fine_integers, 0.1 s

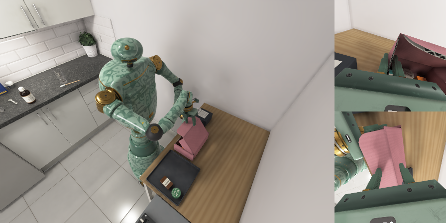R 443 38 214, 27 -3 -96, 95 -14 27, 49. L 485 130 118, 98 -11 -15, -10 -99 5, 13. Base. Camera 633 -616 1003, -34 61 -71, 87 48 -1
44339,3814,21444,22122,19212,2745,4903,48548,13004,11794,23057,-679,19717,1295,0,0,0

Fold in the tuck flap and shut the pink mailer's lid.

44340,3804,21406,22118,19212,2747,4891,47984,13145,11157,22899,-719,19935,1288,-3,5,1
